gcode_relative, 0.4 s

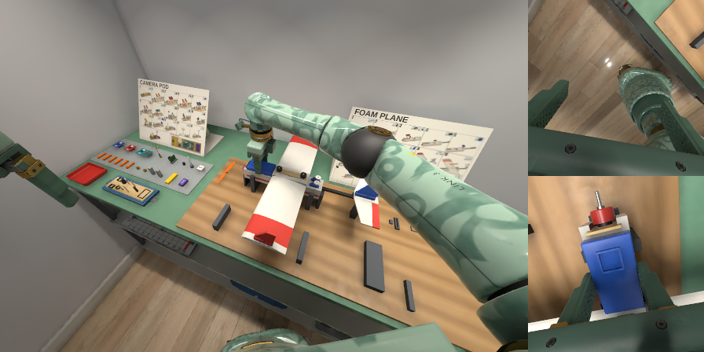R 610 -66 134, 0 0 -100, 87 -50 0, 49. L 366 342 329, 0 0 -100, 0 -100 0, 110. Base. Head -8 46. Camera 151 -11 562, 69 -10 -72, -14 -99 0

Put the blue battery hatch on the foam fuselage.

T1 G91 G1 X-0.3 Y0.4 Z3.2 A0.0 B0.0 C0.0 S39.0
